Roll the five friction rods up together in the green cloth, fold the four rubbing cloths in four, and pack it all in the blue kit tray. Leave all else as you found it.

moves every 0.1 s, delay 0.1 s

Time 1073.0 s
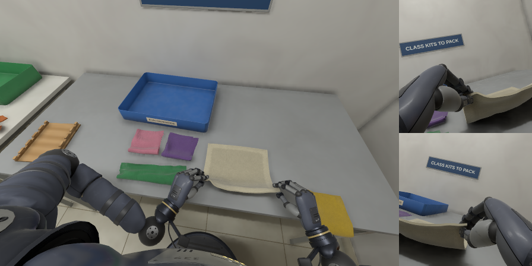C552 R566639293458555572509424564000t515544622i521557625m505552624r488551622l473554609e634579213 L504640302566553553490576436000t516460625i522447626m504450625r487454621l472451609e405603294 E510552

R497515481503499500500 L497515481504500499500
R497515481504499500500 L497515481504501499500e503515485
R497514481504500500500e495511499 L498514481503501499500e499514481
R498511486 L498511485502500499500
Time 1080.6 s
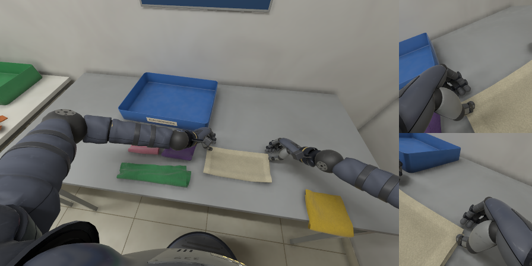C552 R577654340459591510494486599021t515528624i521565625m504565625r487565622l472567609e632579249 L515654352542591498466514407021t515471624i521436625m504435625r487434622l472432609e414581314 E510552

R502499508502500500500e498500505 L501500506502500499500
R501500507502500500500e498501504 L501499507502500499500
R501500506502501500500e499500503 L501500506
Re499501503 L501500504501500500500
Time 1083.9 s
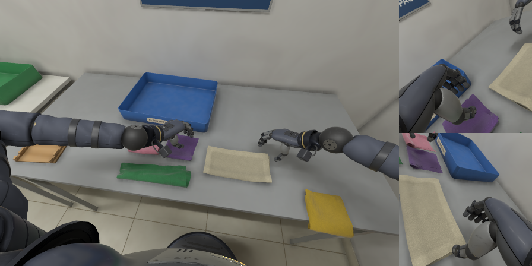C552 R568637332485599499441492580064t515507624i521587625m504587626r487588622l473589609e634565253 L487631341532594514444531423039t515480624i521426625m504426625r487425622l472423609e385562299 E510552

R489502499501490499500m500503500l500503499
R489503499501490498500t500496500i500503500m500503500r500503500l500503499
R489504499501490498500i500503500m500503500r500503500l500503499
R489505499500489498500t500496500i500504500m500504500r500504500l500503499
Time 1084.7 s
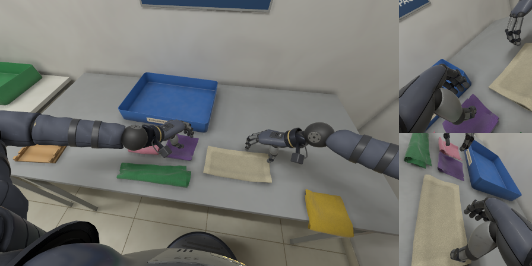C552 R558641331491600498419494558081t514499624i521595625m504595626r487596622l472596607e630569262 L487631341532594514444531423039t515480624i521426625m504426625r487425622l472423609e385562299 E510552

R488508499501490498500
R488508499500490498500t500496500i500504500m500504500r500504500l500503498
R487508499500490499500e492503513
R488509499501489498500t500497500i500503500m500503500r500503500l500503499
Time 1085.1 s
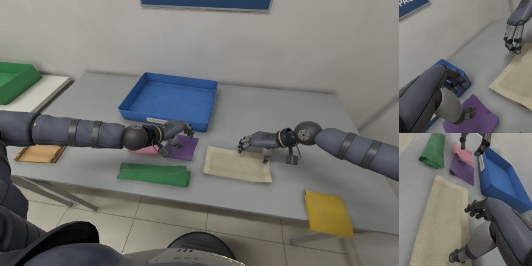C552 R552644331494600497411496544091t515494624i521600625m504599626r487600622l472599605e626571267 L487631341532594514444531423039t515480624i521426625m504426625r487425622l472423609e385562299 E510552

R488510499501489498500
R487511499501490499500t500498500i500502500m500503500r500503500l500502499
R488513499501490499500
R488514499501491499500t500498500i499501500m500502500r500502500l500502499
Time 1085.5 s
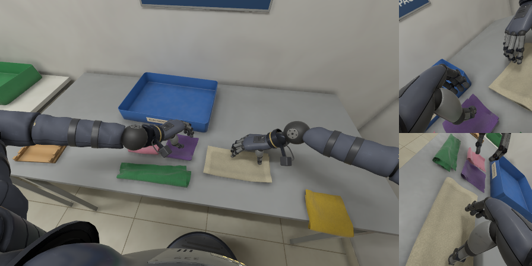C552 R547649331497600498404498529096t515491624i522603625m503603626r487603622l472602604e622574272 L487631341532594514444531423039t515480624i521426625m504426625r487425622l472423609e385562299 E510552

R488515499501491499500
R489515498501491499500i500501500m501501500r500501500
R491512499501493499500
R494508499501496499500
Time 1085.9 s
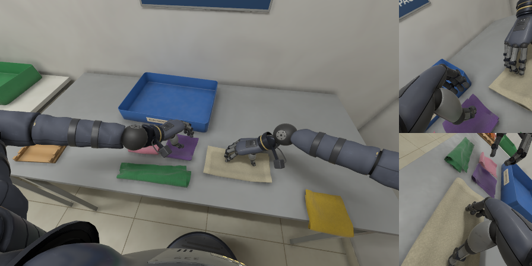C552 R543655330499600499402499517096t515490623i521604625m504604626r487604622l472603603e617578275 L487631341532594514444531423039t515480624i521426625m504426625r487425622l472423609e385562299 E510552

hold
R500501500
hold
Rm500501499
Rm499501499
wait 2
R500501500
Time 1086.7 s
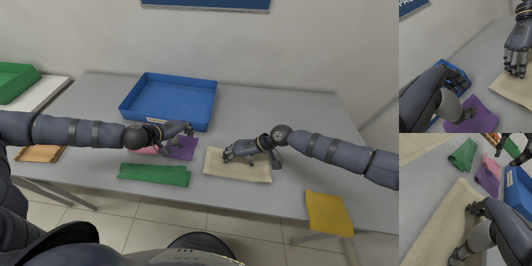C552 R542656330499600500401499516096t515490623i521604625m504604625r487605622l472603603e617579276 L487631341532594514444531423039t515480624i521426625m504426625r487425622l472423609e385562299 E510552

hold
R498501498500504500500t500499500m500501501
R497501497500508500500
R496501496500510500500
R495501495500511500500t501500500
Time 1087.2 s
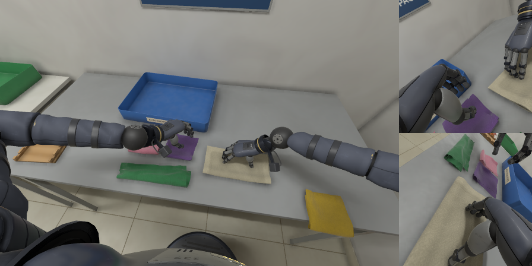C552 R541657329499600500403499526096t514489623i521604625m504605626r487605622l472603603e618578275 L487631341532594514444531423039t515480624i521426625m504426625r487425622l472423609e385562299 E510552

R495502495500512500500
R495502495500513500500m500499500
R494502495500514500500
R494502494500514500500t501501500
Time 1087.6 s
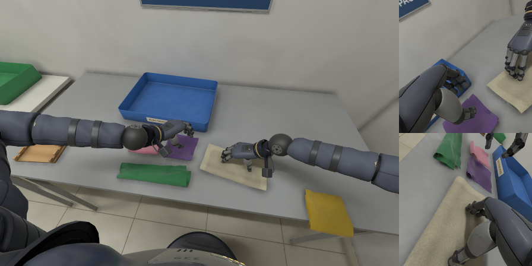C552 R539657327499600500410499544096t515489623i521604625m504604625r487605622l472603603e619577274 L487631341532594514444531423039t515480624i521426625m504426625r487425622l472423609e385562299 E510552

R494502494500514499500
R494503494499515499500
R494503494499515500500m500501500
R494502494500516500500t501501501
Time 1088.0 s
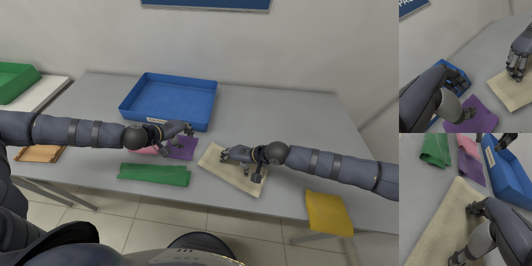C552 R536657325498600500422499562096t515489623i521604625m504604625r487605622l472603603e620582270 L487631341532594514444531423039t515480624i521426625m504426625r487425622l472423609e385562299 E510552

R494503493500516499500
R493503493500516499500
R493503493499516500500m500499500
R493503494499516500500
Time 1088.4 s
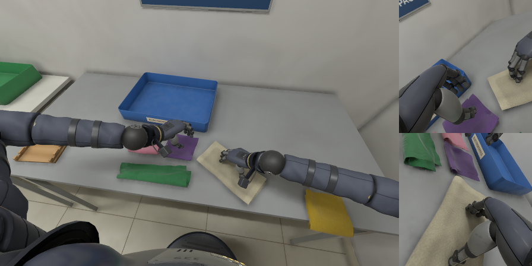C552 R533657322498600501439498579096t514489623i521604625m504606625r487605622l472603603e618590266 L487631341532594514444531423039t515480624i521426625m504426625r487425622l472423609e385562299 E510552

R494503494499516499500t502501500i500500499
R494503493500517499500
R494503493500517499500t503501500m500498500
R494503493499516500500
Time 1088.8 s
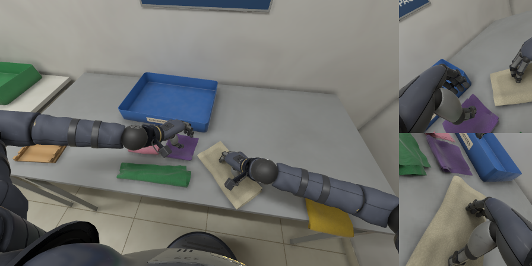C552 R530657320499600501460498591096t515490623i521604624m504605625r487605622l472603603e614598264 L487631341532594514444531423039t515480624i521426625m504426625r487425622l472423609e385562299 E510552

R494504493499515500500i500497501
R494503494499515499500i499495502m500498501
R494503494499515499500i499493502
R494504494500515499500i500493502
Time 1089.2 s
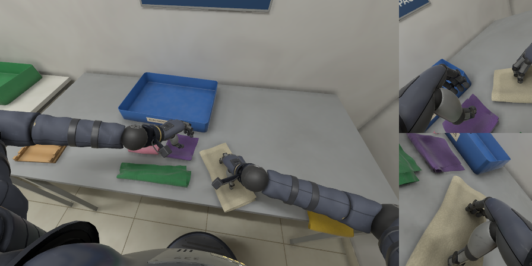C552 R527657317499600501481499598096t516490623i520601625m504605625r487605622l472603603e609605263 L487631341532594514444531423039t515480624i521426625m504426625r487425622l472423609e385562299 E510552

R495504493500514499500t501501500i500493502m500497501
R495504493499513500500i500494502
R495504493498512500500t501502500i500494501
R496504494498512499500t502503500m500499500
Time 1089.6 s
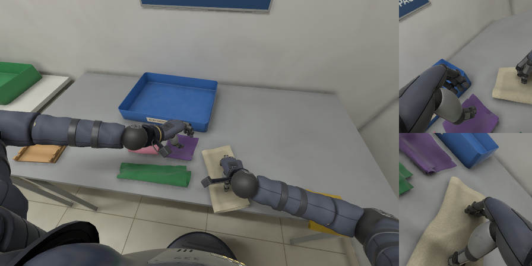C552 R525657315498600502500498600094t515491623i520597627m504603626r487605622l472603603e603610262 L487631341532594514444531423039t515480624i521426625m504426625r487425622l472423609e385562299 E510552

R496504494499511499500t502503501
R496504495499510499500i501496501
R498504496m499500500
Rt501501500i501496501m499501500
